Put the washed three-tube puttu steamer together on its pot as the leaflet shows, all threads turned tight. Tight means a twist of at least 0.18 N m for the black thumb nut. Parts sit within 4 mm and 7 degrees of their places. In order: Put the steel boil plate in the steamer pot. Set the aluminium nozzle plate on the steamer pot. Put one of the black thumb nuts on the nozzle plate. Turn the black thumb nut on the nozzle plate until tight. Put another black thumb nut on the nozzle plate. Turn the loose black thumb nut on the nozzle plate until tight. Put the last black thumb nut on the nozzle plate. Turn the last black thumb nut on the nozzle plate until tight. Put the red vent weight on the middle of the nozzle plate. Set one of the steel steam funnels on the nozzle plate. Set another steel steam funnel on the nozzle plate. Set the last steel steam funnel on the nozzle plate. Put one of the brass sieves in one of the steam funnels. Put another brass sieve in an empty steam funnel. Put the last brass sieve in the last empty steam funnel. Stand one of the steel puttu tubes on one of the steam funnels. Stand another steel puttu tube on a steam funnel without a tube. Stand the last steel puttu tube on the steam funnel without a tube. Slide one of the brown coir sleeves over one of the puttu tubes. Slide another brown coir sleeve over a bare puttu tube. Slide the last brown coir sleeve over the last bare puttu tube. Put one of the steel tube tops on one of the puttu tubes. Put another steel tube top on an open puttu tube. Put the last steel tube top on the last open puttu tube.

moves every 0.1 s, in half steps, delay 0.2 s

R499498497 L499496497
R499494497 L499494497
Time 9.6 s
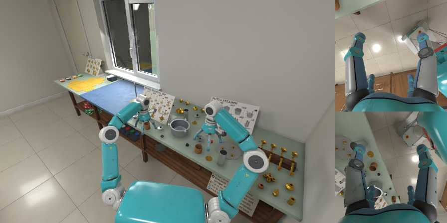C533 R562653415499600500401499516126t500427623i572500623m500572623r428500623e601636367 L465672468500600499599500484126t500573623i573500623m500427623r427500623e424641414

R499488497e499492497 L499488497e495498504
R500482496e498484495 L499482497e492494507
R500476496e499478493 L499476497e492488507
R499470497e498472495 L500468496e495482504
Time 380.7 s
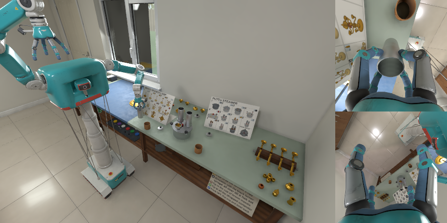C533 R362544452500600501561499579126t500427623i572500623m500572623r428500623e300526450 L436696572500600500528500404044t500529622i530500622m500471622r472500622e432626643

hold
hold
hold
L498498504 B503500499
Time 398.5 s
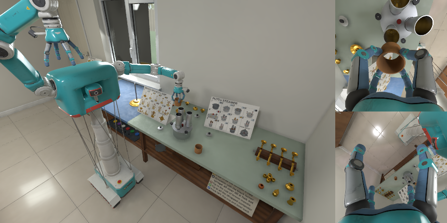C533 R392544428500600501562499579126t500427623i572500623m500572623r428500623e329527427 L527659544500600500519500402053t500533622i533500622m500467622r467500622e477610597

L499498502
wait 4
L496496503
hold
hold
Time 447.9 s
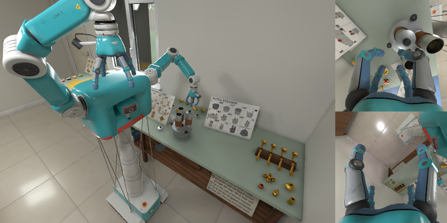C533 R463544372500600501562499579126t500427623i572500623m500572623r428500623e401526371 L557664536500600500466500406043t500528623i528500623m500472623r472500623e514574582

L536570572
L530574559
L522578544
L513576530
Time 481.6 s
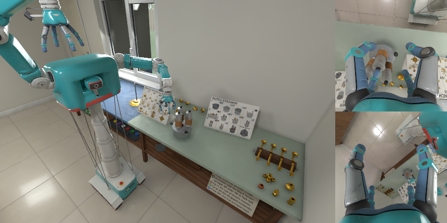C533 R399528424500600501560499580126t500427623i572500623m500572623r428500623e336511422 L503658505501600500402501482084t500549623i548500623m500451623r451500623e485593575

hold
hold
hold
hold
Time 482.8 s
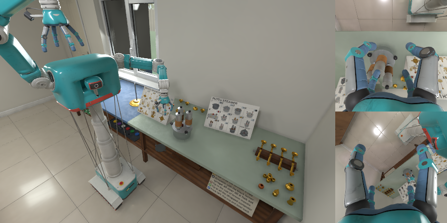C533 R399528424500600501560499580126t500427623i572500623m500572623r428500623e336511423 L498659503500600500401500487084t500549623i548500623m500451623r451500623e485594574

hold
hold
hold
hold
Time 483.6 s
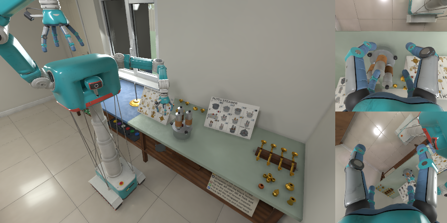C533 R399528424500600501560499580126t500427623i572500623m500572623r428500623e336511423 L498659503500600500401500487084t500549623i548500623m500451623r451500623e485594574

done
